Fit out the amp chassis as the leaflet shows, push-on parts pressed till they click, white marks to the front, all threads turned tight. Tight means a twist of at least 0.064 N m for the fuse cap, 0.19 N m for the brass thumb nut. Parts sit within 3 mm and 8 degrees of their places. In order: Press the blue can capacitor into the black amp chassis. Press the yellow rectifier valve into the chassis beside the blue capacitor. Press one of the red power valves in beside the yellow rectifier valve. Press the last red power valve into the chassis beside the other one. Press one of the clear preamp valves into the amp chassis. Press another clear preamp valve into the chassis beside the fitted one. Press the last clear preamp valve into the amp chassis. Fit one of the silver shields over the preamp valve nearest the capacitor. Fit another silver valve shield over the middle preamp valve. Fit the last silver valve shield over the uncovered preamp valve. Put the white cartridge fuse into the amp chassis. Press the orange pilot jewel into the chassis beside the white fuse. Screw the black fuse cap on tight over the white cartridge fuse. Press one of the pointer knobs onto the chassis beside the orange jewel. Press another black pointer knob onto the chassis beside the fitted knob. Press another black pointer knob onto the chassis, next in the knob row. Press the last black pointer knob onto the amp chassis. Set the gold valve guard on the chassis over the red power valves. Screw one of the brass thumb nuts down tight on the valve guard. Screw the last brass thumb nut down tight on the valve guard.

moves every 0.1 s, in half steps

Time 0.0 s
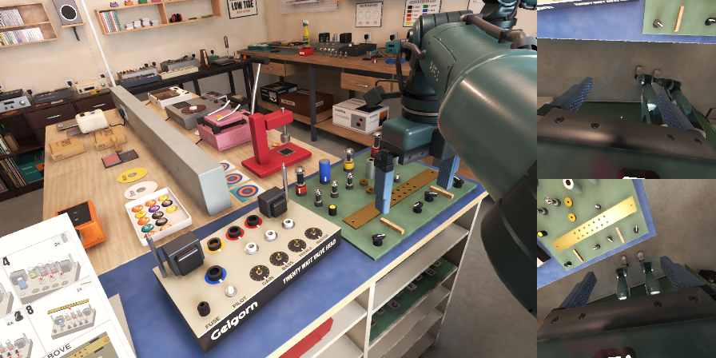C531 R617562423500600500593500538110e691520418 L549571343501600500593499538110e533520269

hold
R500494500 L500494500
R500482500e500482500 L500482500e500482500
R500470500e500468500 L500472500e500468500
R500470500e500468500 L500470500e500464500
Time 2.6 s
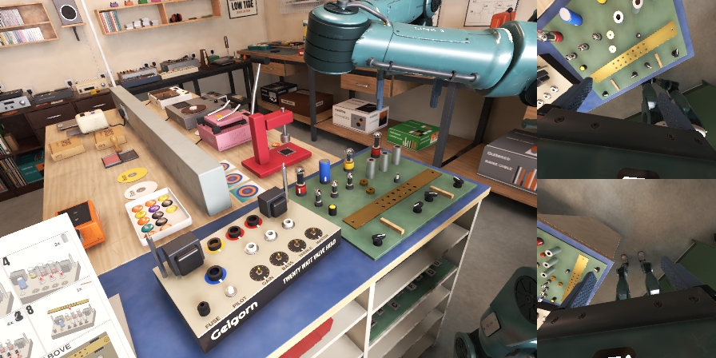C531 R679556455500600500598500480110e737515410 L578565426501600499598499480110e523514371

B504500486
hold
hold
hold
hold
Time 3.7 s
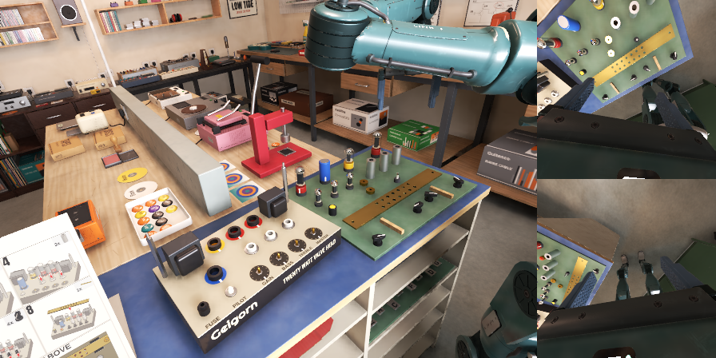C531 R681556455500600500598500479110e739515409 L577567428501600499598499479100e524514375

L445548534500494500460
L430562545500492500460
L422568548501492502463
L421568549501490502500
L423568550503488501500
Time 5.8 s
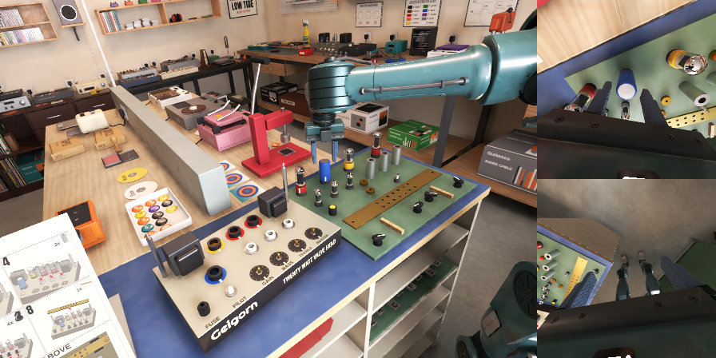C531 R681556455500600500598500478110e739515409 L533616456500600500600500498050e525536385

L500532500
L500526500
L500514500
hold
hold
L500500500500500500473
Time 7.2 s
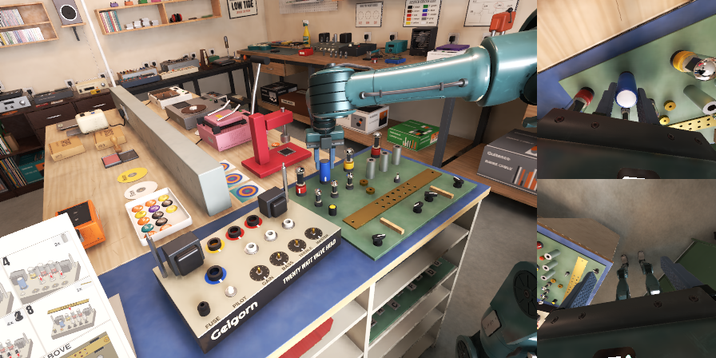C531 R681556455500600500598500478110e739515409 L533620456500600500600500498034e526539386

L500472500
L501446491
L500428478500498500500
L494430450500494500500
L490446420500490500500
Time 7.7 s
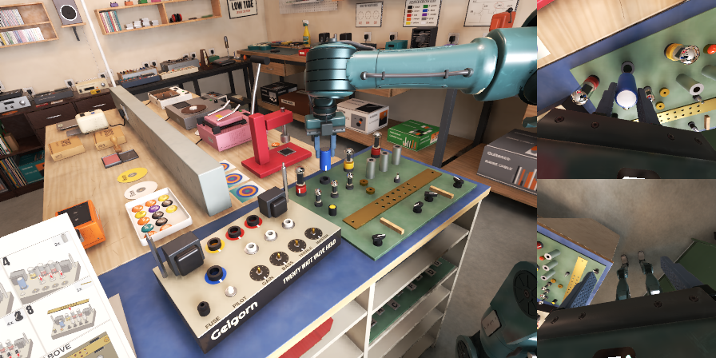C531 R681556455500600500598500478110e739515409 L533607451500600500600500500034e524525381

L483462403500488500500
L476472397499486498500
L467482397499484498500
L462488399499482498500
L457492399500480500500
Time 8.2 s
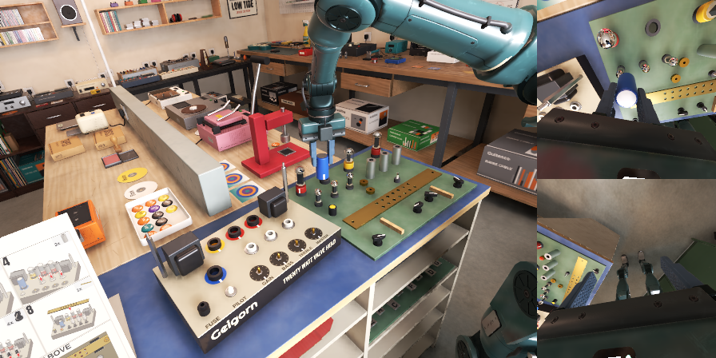C531 R681556455500600500598500478110e739515409 L526600425500600500599499514034e529498365

L454494400498480501500
L450496402498480501500
L445498406499478498500
L440500408500478500500
L437500412498478501500
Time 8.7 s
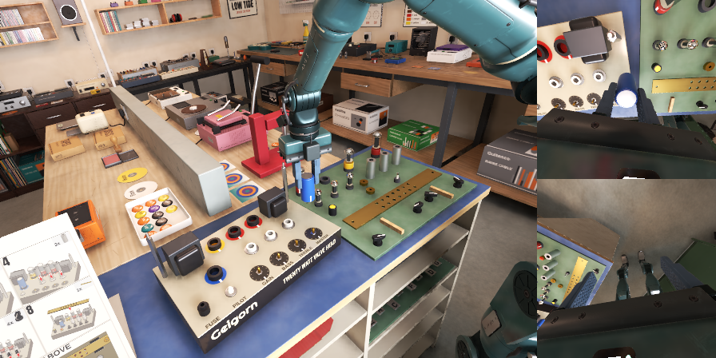C531 R681556455500600500598500478110e739515409 L512599399501600500595499533034e534490351

L434500415498480501500
L428500417500480500500
L425502421500480500500
L422502422498480501500
L420502427498480501500
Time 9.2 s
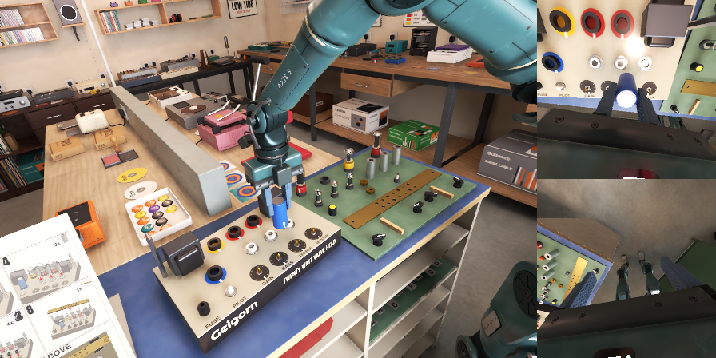C531 R681556455500600500598500478110e739515409 L493599378500600500587500549034e534494340

L417502431500482500500
L412504435500484500500
L409504438500484500500e479546502
L410504447498486501500
L414504456499490503500
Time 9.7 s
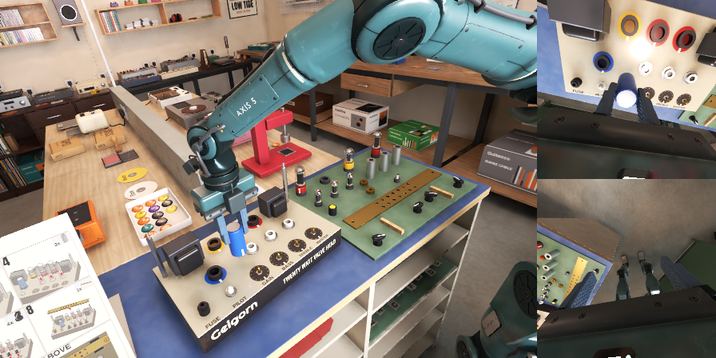C531 R681556455500600500598500479110e739514409 L470600362501600500579499562034e530506338

L432508468
L452510479500498500500
L475506491
hold
hold
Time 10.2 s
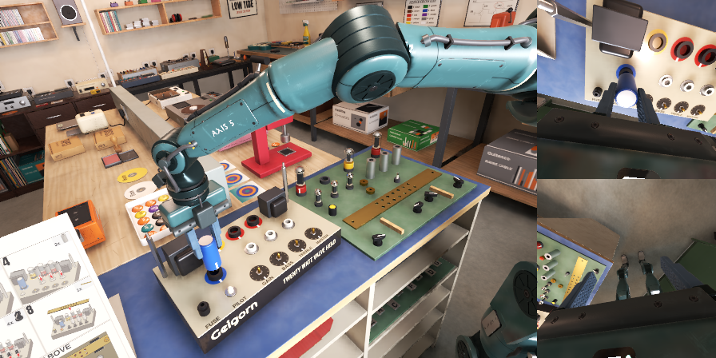C531 R681556455500600500598500478110e739514409 L459602357501600500577499564034e526516341

hold
hold
hold
L500502500
L498506501498498501500
L496510502
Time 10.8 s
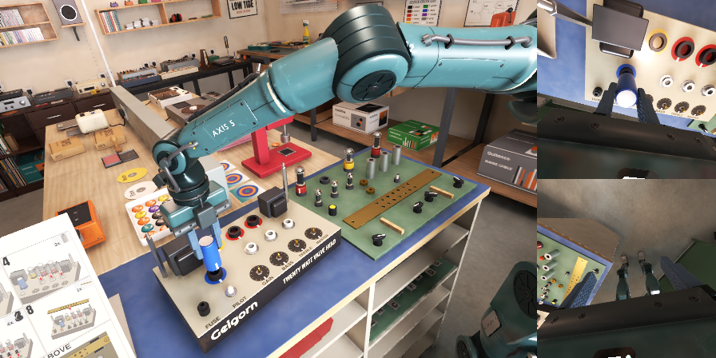C531 R681556455500600500598500478110e739514409 L459602357500600499577500564034e526516342

L495510504499500503500
L497510503
L500512500
L500512500
L500512500
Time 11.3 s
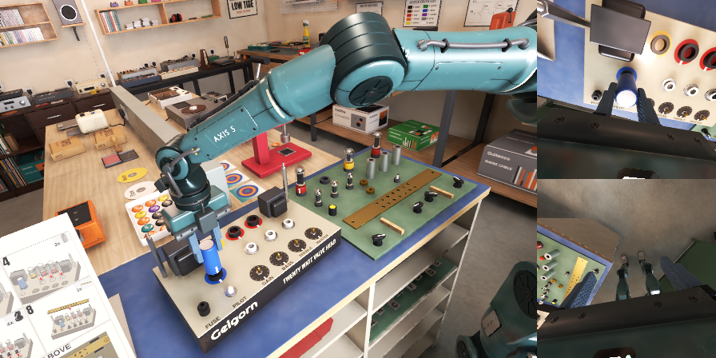C531 R681556455500600500598500479110e739514409 L458605357499600499577501564034e525518342

L500512500
L500516500
L500518500
L500520500
L500524500
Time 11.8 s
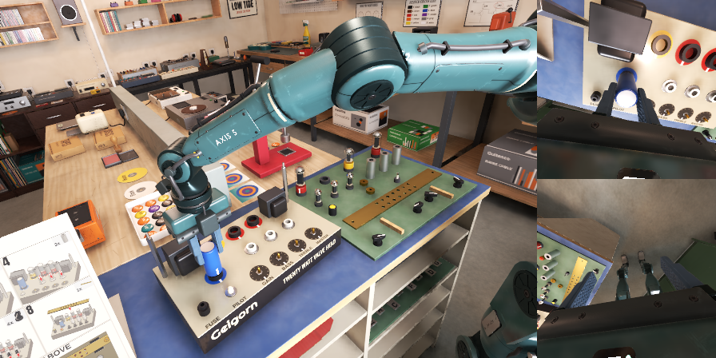C531 R681556455500600500598500478110e739514409 L458606357499600499577501564034e525519342

L500528500
L500526500
L497504499
hold
hold
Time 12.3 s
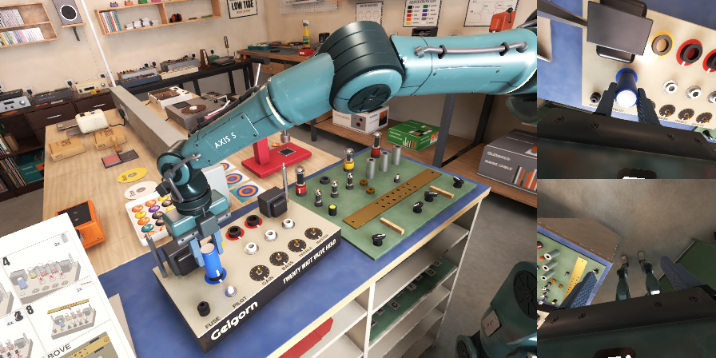C531 R681556455500600500598500479110e739515409 L458607357500600499577501564034e525520342

hold
hold
hold
L499500498
L499496498
hold
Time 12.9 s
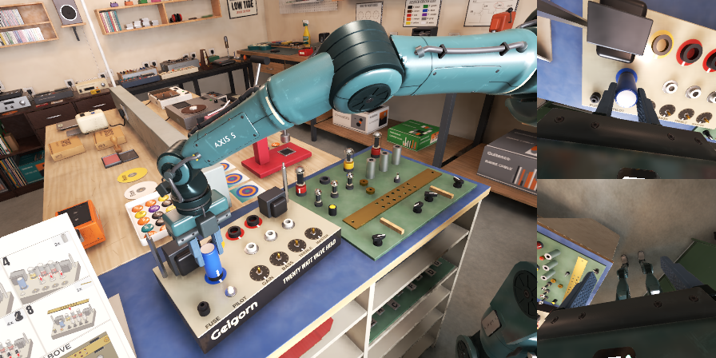C531 R681556455500600500598500479110e739515409 L458607357500600499577501564034e525520342

hold
L499494498
hold
L499496498498500501510
L499498498
L502502499
hold
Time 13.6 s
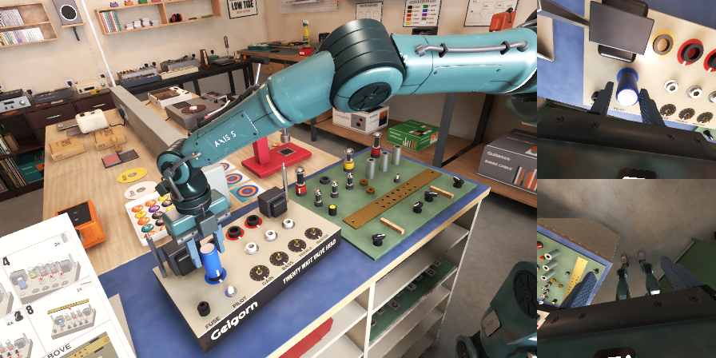C531 R681556455500600500598500478110e739514409 L458607357499600499577502564044e525520342

L501504502
hold
hold
hold
hold
L500478500
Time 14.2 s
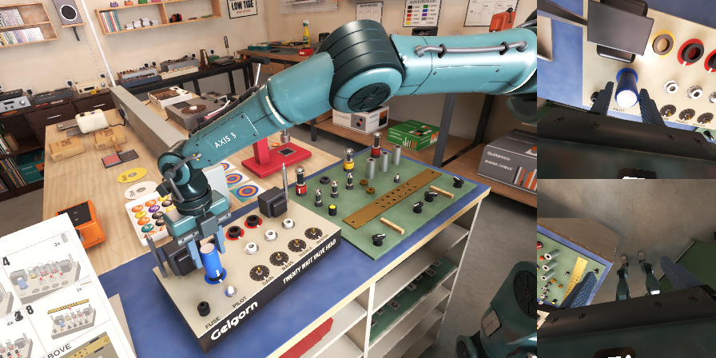C531 R681556455500600500598500478110e739514409 L458607357499600498577501564044e525520342

L499452503
L500426511
L501418528502500499503
L505438559
L513468592500502500500e497472540
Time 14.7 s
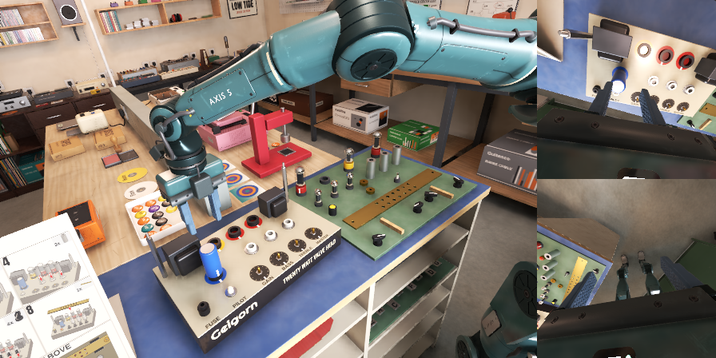C531 R681556455500600500598500478110e739514409 L459590366499600499577501564047e527510343

L522490608
L530500609499502498500
L538504606502504499500
L545506602
L550508598502504499500
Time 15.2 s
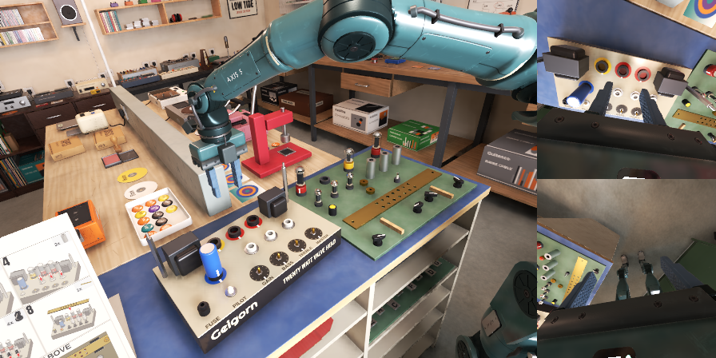C531 R681556455500600500598500478110e739514409 L468591393499600499578501562047e526507353

L556512596
L558514593500504500500
L564514590
L569514586502504499500e499500533
L572514583502504499500
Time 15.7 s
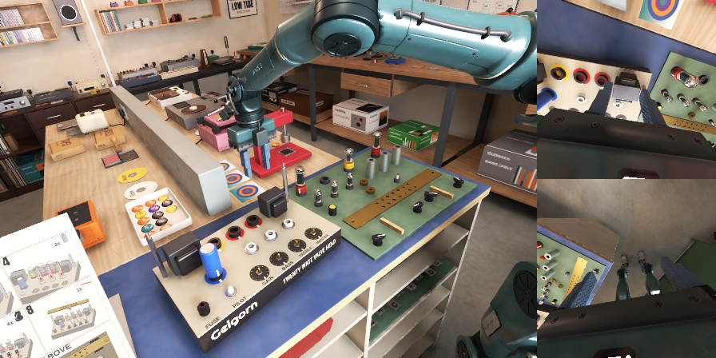C531 R681556455500600500598500478110e739514409 L483594415500600499580501560047e525506362

L573514580500504500500
L577516580500504500500
L580518577502504499500
L580516573502504499500
L581516570
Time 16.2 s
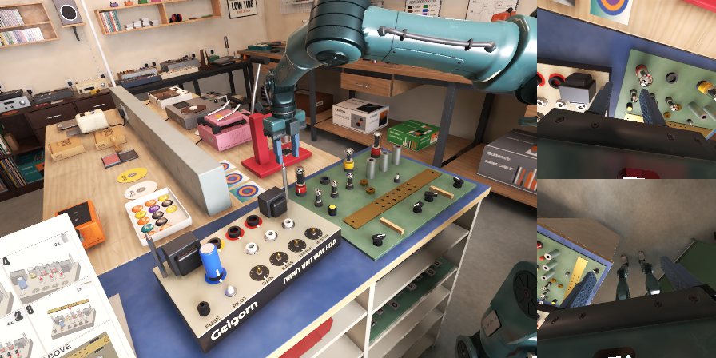C531 R681556455500600500598500478110e739514409 L506599437500600499582500557047e524511370

L583518569500504500500
L586518566
L588518565502504499500
L587518563
L586518561
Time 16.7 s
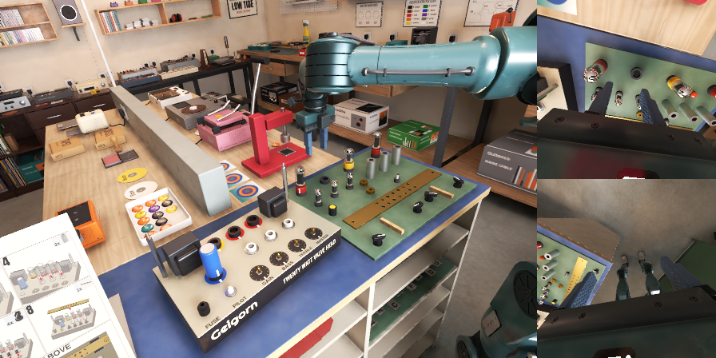C531 R681556455500600500598500478110e739514409 L529603455500600500584500554047e524526381

L590520560499502498500
L592520559
L589520558500502500500
L583520554
L565520540
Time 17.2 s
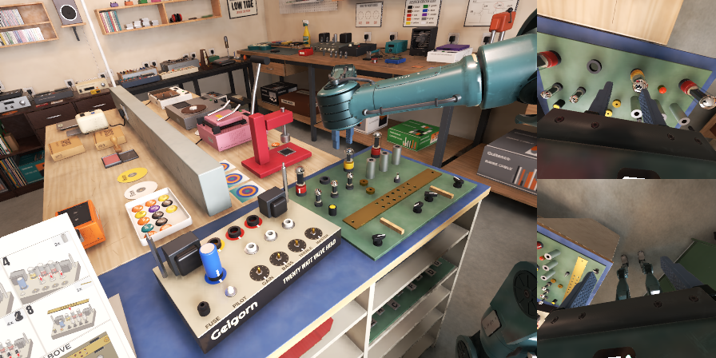C531 R681556455500600500598500478110e739514409 L552608469500600500585500553047e531548395

L543516525e521518528
L520510511e510506513
L506502504502502499500
hold
hold
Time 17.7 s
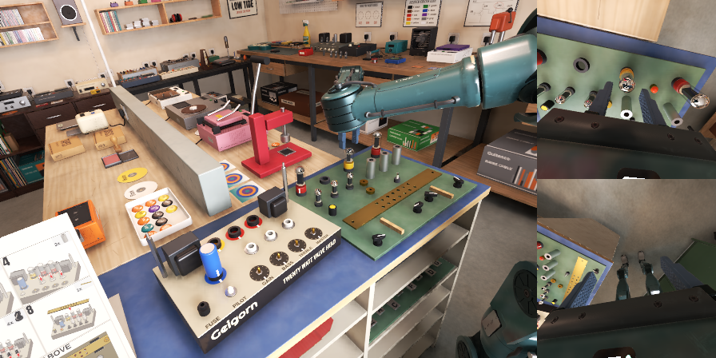C531 R681556455500600500598500479110e739514409 L556610472500600500585500552047e534551399

L500510500
L502520499497500499500
L502530499
L501536502500500500500
L500536500
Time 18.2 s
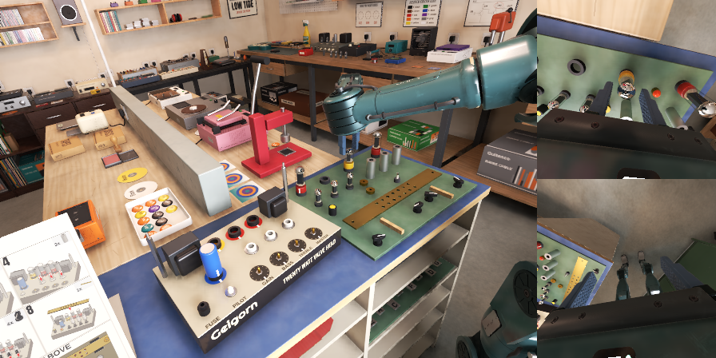C531 R681556455500600500598500478110e739514409 L556616472501600499585500552047e535553400

L500532500
L500526500
L500522500
hold
hold
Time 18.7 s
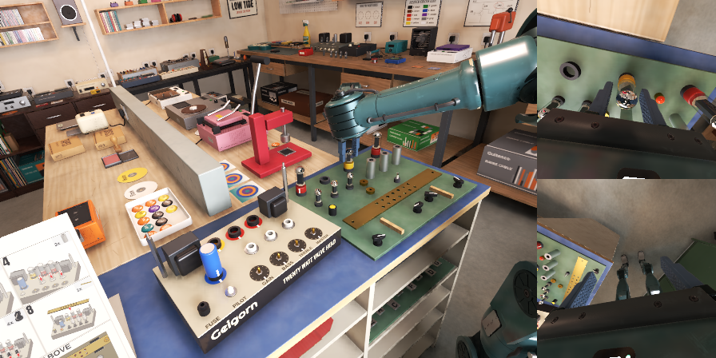C531 R681556455500600500598500478110e739514409 L556622472501600500585500552047e536556400

L500500500
L500500500500500500473
hold
hold
hold
hold
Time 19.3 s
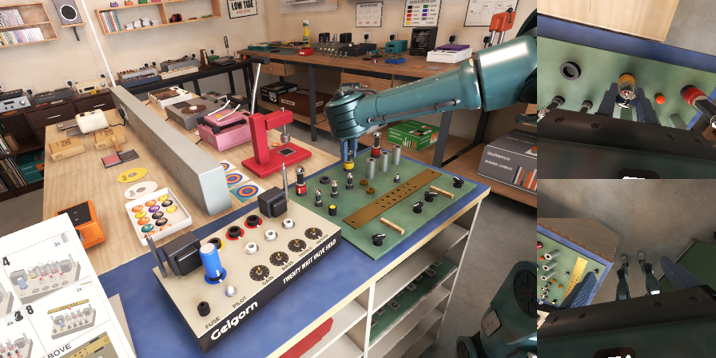C531 R681556455500600500598500478110e739514409 L556622472501600500585500552030e536556400

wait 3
L500488500
L500470500
L498442496
L498422490
L490412472500504500500
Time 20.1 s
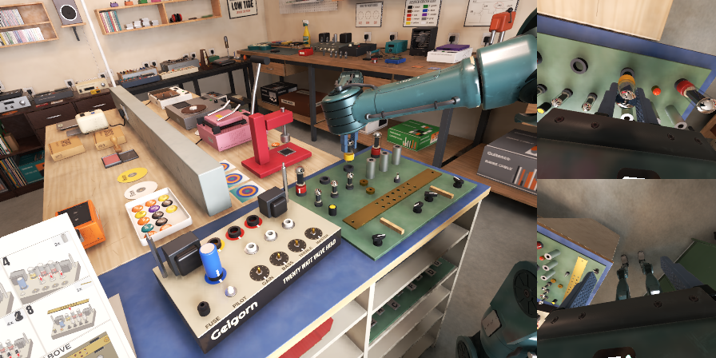C531 R681556455500600500598500478110e739514409 L556611471500600500585500552030e534551399

L484414451500508500500
L473428431500508500500
L465442417497510499500
L458456411497512499500
L452466407500512500500e484370416
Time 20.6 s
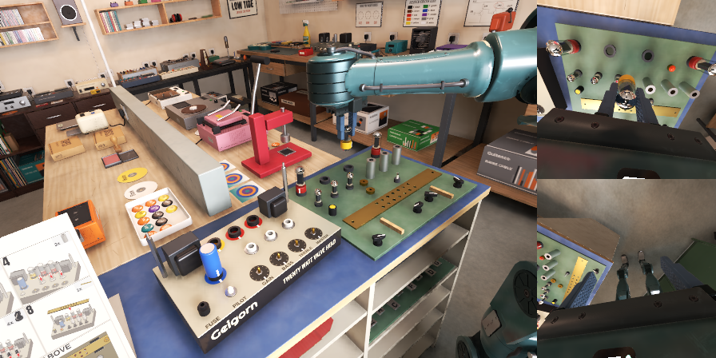C531 R681556455500600500598500479110e739514409 L548594453500600500589500545030e524528382

L446476408500512500500e499378416
L440484410499512498500
L434490411497514499500
L432492411498514501500
L429494415500514500500
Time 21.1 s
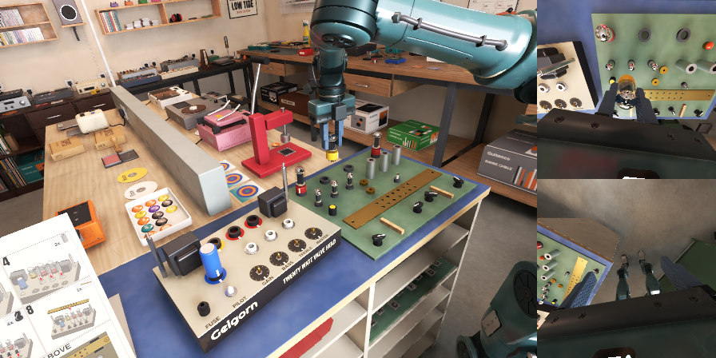C531 R681556455500600500598500478110e739514409 L532589429501600499594500534030e527503361

L427496418500514500500
L422500422498514501500
L421502425498516501500
L417504426498516501500
L417504431498514501500
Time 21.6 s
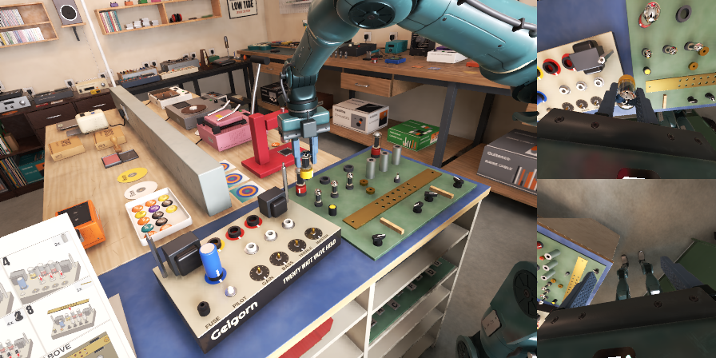C531 R681556455500600500598500478110e739514409 L514589411501600499597499523030e531497346

L414506434500514500500
L413508437500514500500
L409508438498514501500
L406510442498512501500
L407512448501512502500
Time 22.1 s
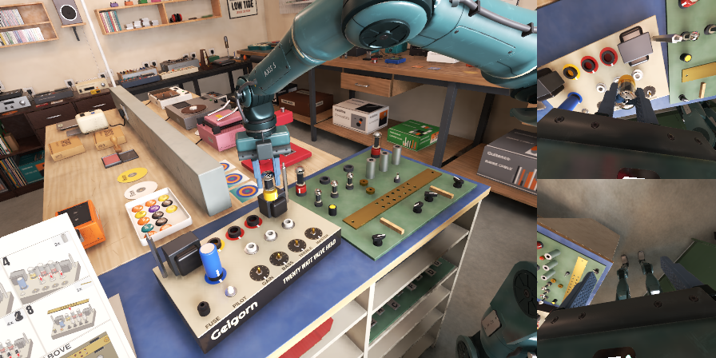C531 R681556455500600500598500478110e739514409 L488592392501600499600499509030e530502340

L404514453501512502500
L403518456500510500500
L404524462498510501500
L404534469499508503500
L416542475501506502500
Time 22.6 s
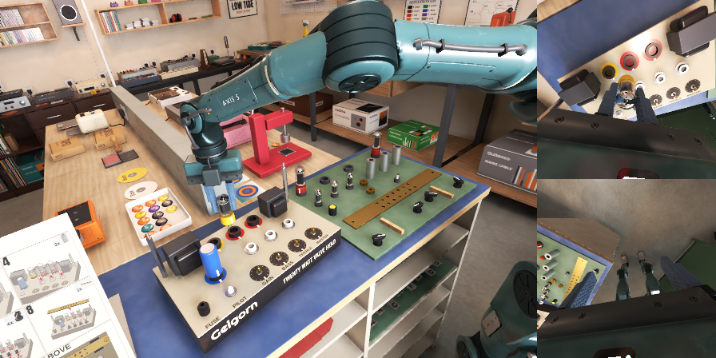C531 R681556455500600500598500479110e739514409 L463597381501600499600499500030e524517347

L442542485
L470538495
L489522500
hold
L500500500
